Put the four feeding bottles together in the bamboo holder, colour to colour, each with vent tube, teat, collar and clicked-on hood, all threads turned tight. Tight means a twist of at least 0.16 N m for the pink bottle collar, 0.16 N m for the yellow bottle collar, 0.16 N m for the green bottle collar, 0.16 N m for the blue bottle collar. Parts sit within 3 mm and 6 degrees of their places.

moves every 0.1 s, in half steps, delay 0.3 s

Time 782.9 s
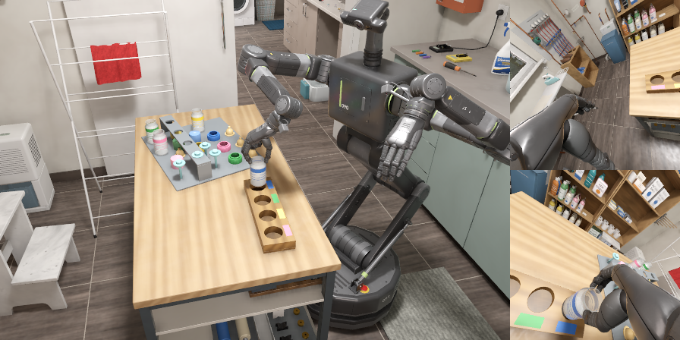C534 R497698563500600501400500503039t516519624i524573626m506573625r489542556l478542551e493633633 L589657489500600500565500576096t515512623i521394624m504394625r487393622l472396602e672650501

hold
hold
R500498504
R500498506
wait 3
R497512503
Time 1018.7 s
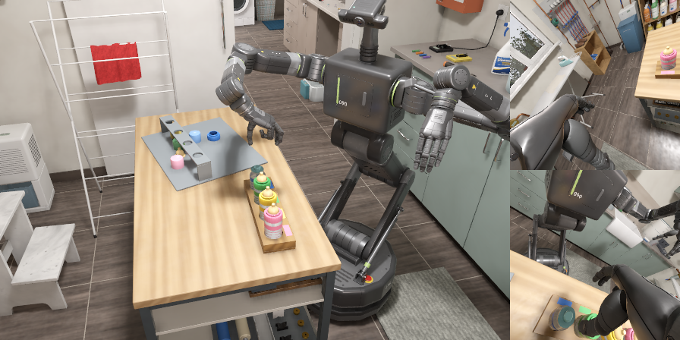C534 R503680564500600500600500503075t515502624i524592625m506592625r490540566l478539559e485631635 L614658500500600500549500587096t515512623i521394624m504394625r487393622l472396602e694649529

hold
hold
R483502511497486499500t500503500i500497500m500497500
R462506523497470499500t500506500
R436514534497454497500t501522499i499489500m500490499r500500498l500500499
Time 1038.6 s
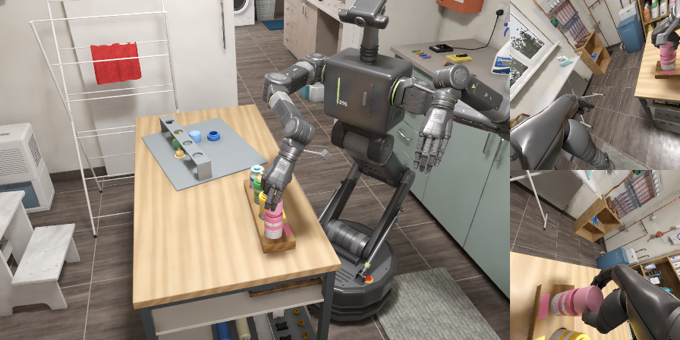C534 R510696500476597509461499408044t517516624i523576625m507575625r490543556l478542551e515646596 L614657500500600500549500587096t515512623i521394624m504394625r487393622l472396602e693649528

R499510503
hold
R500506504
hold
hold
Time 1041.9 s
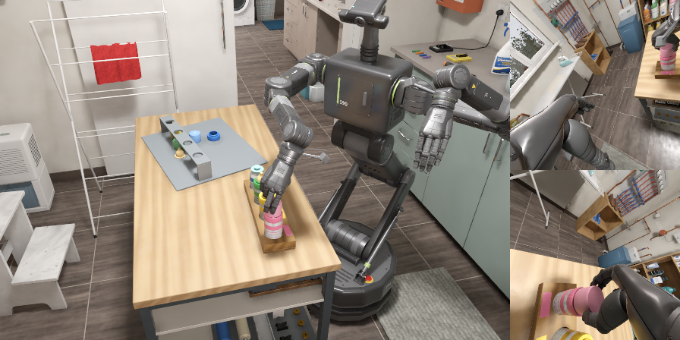C534 R509698500477597510461501408044t515516624i524575625m506575625r490543556l478542551e515649596 L614657501500600500549500587096t515512623i521394624m504394625r487393622l472396602e693649528

hold
hold
R497516503t503527494i499487498m501487497
R497508503t501500500i501500500m501500500
R496502501t500499500i500501500m501501500
R497498503t500499500i500502500m501502500
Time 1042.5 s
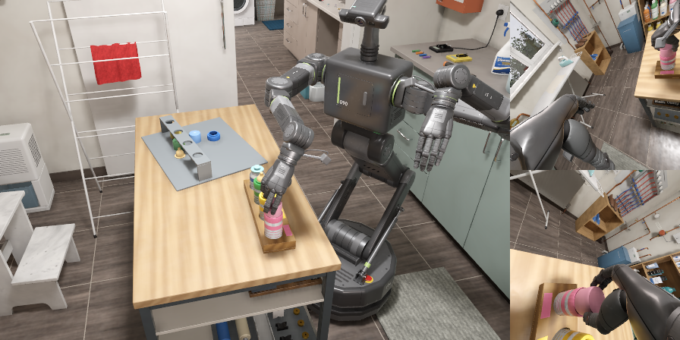C534 R510699500477597510461500408043t513516624i523575625m504575625r490543556l478542551e516650595 L614657501500600500549500587096t515512623i521394624m504394625r487393622l472396602e693649528

R497494503t500499500i500502500m500502500
R500486504t500499500i500503500m500503500
R500462504500502500500t501493499i500508500m500508500r500498504l500499503
R499438509499508498500t501490500i500513500m501512500
R487424535497522499500t501492500r500498507l501498506e483466513
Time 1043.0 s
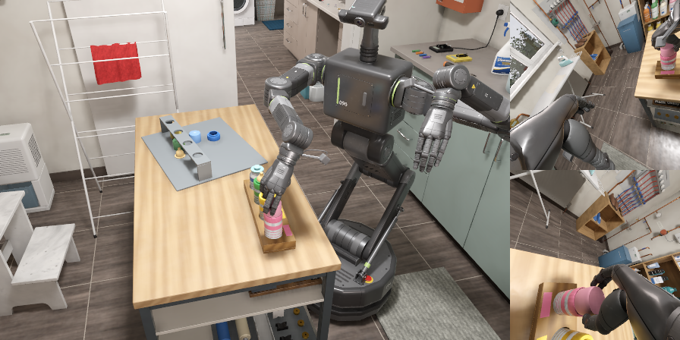C534 R509699500478597511461502408050t514512624i524578625m505578625r490543556l478542551e515649595 L614657500500600500549500587096t515512623i521394624m504394625r487393622l472396602e693649528

R474430567497536499500t501497500i500504500m501504500r500500504
R457462603496540501500r500500504l500500503
R447498626498540501500t500501500l500500502
R443526639498538501500r500500502
R445530638499536498500r500500502
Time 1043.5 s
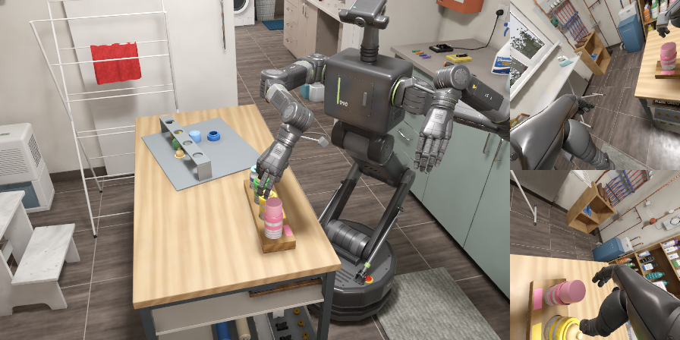C534 R506685508480597513446500416070t515504624i524590625m506589625r490541562l479539557e512643599 L614657500500600500549500587096t515512623i521394624m504394625r487393622l472396602e693649528

R447532639499536498500l501500501
R448532637500536500500r500499501
R448532637500534500500r500499501
R446534637500534500500
R445534638500536500500
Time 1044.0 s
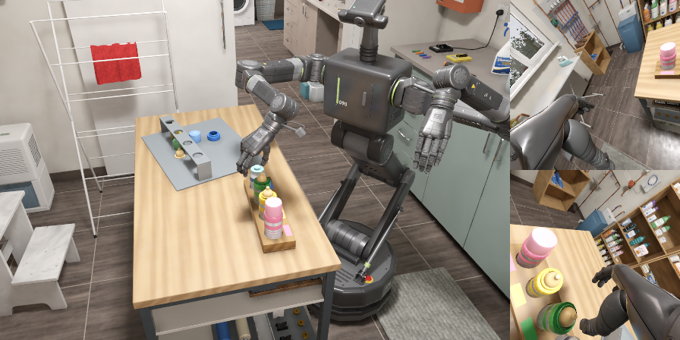C534 R493690541485598516422498437069t515505624i524589625m506589625r490541565l479539559e490642620 L614657500500600500549500587096t515512623i521394624m504394625r487393622l472396602e693649528

R445534638500536500500
R445532638500536500500
R446532637500536500500
R446534637500536500500
R448534635499534503500
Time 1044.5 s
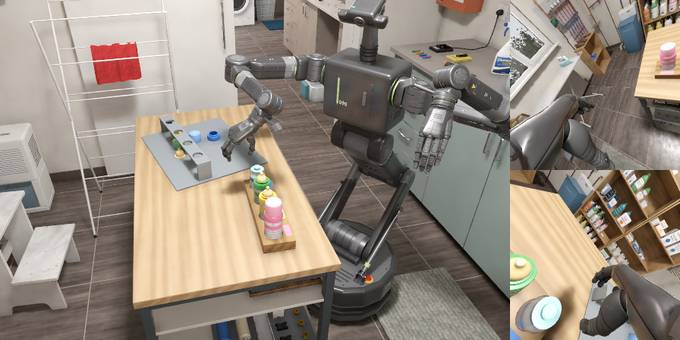C534 R480698574489598518407496462069t515505624i524589625m506589625r490540566l479539559e478645645 L614657500500600500549500587096t515512623i521394624m504394625r487393622l472396602e693649528

R448532635499534503500
R448532635501534502500
R447534633500536500500
R450538623498534501500
R465540590499528503500
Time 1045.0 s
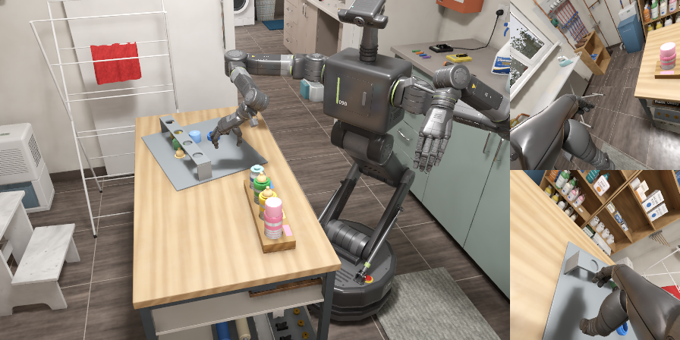C534 R467706607493598519400495492069t515505624i524589625m506589625r490540566l479539559e476650674 L614657501500600500549500587096t515512623i521394624m504394625r487393622l472396602e693649528

R480538554501520502500
R490526525501512502500
R493514511500506500500
hold
hold
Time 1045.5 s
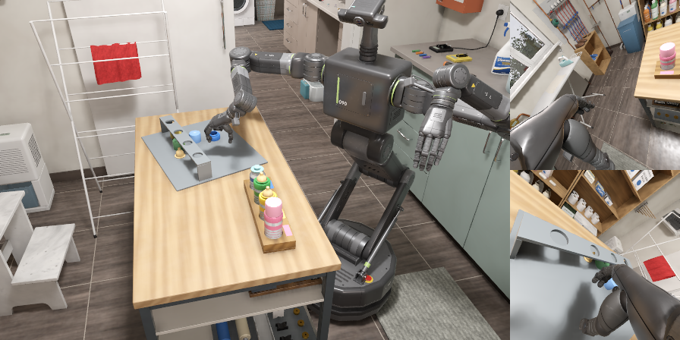C534 R458716631497598519401494516069t515505624i524589625m506589625r490540566l479539559e481654695 L614657501500600500549500587096t515512623i521394624m504394625r487393622l472396602e693649528

hold
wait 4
R499500496
hold
hold
R500500500
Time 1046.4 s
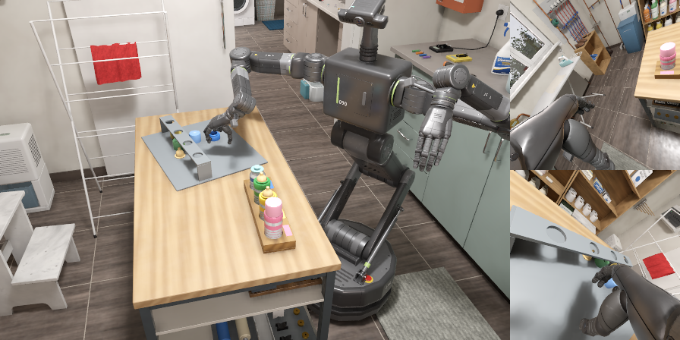C534 R457717631497598519402494517069t515505624i524589625m506589625r490540566l479539559e481655695 L614657501500600500549500587096t515512623i521394624m504394625r487393622l472396602e693649528

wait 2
Rt503502501i500502500m500501500
Rt529518500i500512498m500509501r500500502l500499501
Rt552543488i502536488m500527500r499507531l500498511
Rt552566470i502544479m499548489r494546554l493517538
Rt522575455i502536477m498551478r493591537l485558540
Rt491561460i501520483m498535479r494594503l478580516
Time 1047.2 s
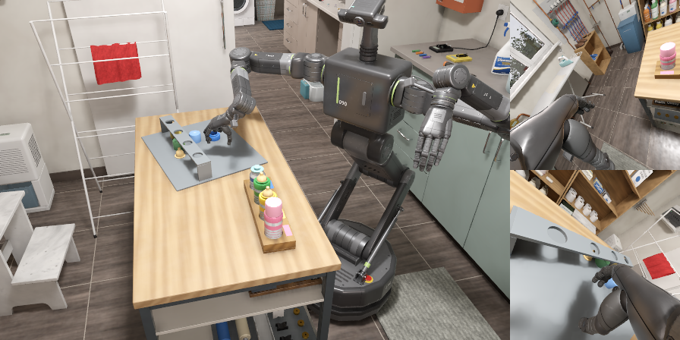C534 R457717631497598519402494517069t517506625i524590625m506589625r490540566l479539559e481655695 L614657501500600500549500587096t515512623i521394624m504394625r487393622l472396602e693649528

Rt483535476i501510490r497557483l484563492
Rt486515490m500506494r500518488l495529485
Rt493505497r499509491l502508492
R500512500t496502500i500501499l502506494
R502536499500502500500
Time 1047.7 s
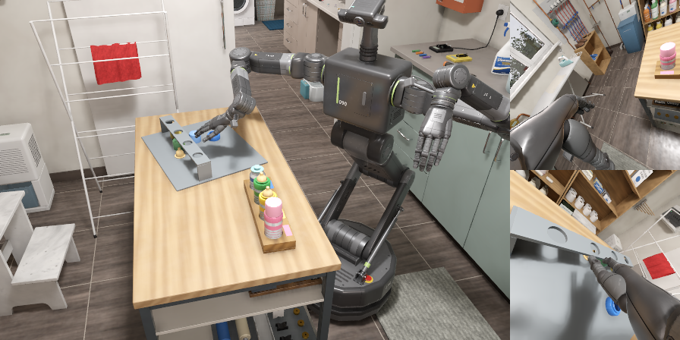C534 R457717631497598519402494517032t563599577i527641599m504651605r483636606l459612596e481655695 L614657501500600500549500587096t515512623i521394624m504394625r487393622l472396602e693649528

R498556501
R490564497502502499500
R479558495t501500500
R467544493
R460534491
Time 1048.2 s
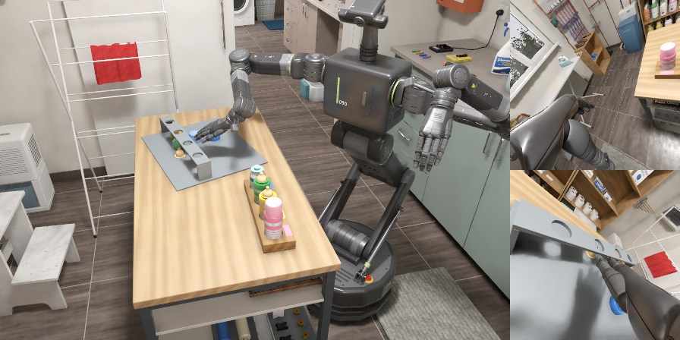C534 R458723631497598519402494518029t556604575i527644597m505653602r482645597l460623585e480657694 L614657501500600500549500587096t515512623i521394624m504394625r487393622l472396602e693649528

R458532490
R460530491499500503500t498501500
R463524492496500508500
R467518493497500514500
R469514492495500517500t501500500
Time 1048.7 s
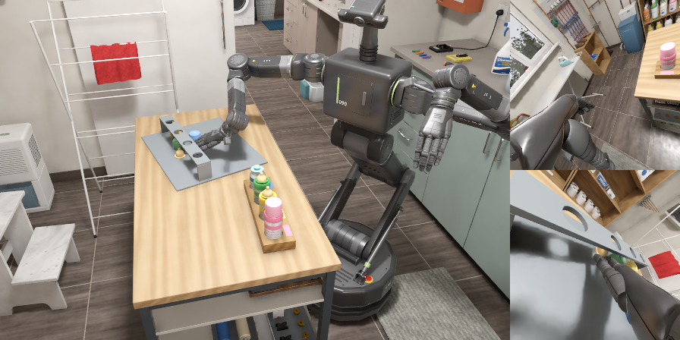C534 R451734629498598520402494518030t557603575i527644597m505653602r482645597l460623585e479660689 L614657501500600500549500587096t515512623i521394624m504394625r487393622l472396602e693649528

R469512492496500518500
R467512493496500518500
R469514492495500517500t499500500
R470512494495500517500t498501500
R472512493495500517500
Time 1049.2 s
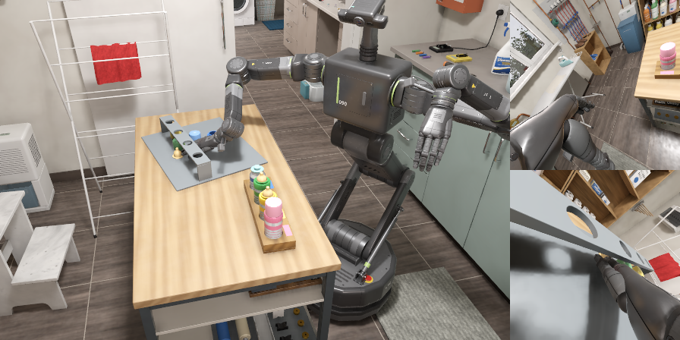C534 R441740627488598517403485519030t557603574i527644597m505653602r482645597l460623585e478663685 L614657501500600500549500587096t515512623i521394624m504394625r487393622l472396602e693649528

R472510493495500517500t500501500
R485504495t500500499
R510494503500500496500t501500500
R536484510506500481500t499500500
R552474515508500469500
